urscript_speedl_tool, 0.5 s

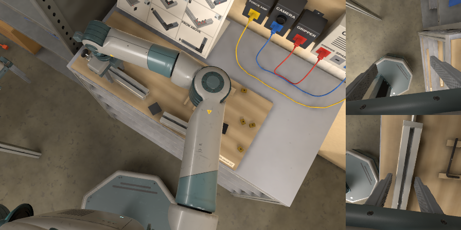R -198 970 395, 1 100 0, 57 0 82, 54. L -480 827 257, 0 100 0, 56 0 83, 128. Base. Camera 1867, 1 97 24, 100 -1 0

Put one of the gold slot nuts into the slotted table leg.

speedl(in_tool([-0.086, 0.024, -0.040, 0.00, 0.03, 0.12]), a=5) # right
rq_move(148) # right
speedl(in_tool([0.000, 0.000, 0.000, 0.00, 0.00, 0.00]), a=5) # left
rq_move(0) # left
set_base([0.000, 0.000, 0.000])
